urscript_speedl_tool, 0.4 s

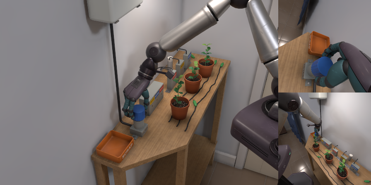R -30 742 893, 1 100 0, -76 1 -65, 58, tips 15 10 125, 24 83 125, 7 83 125, -10 40 66, -22 40 59. Camera 851, -2 59 81, 100 4 0

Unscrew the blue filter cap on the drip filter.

speedl(in_tool([0.000, -0.001, 0.002, 0.00, -0.01, 1.26]), a=5)
rq_move(99)
set_thumb([0.000, 0.000, 0.000])
set_index([0.000, 0.000, 0.000])
set_middle([0.000, 0.000, 0.000])
set_ring([0.000, 0.000, 0.000])
set_little([0.001, -0.003, 0.002])
